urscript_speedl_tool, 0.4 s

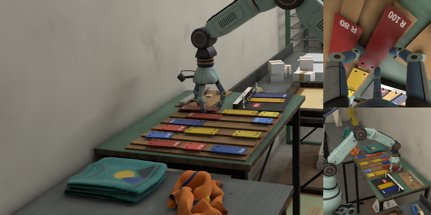R 128 533 1871, 0 100 0, 41 0 91, 65, tips 0 -42 146, 34 21 146, -34 21 146. Base. Camera 559, -2 27 96, 100 7 0

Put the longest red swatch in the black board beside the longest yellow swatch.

speedl(in_tool([-0.015, 0.013, -0.119, 0.00, 0.00, -0.34]), a=5)
rq_move(165)
set_thumb([0.000, 0.000, 0.000])
set_index([0.000, 0.000, 0.000])
set_middle([0.000, 0.000, 0.000])
set_base([0.000, 0.000, 0.000])
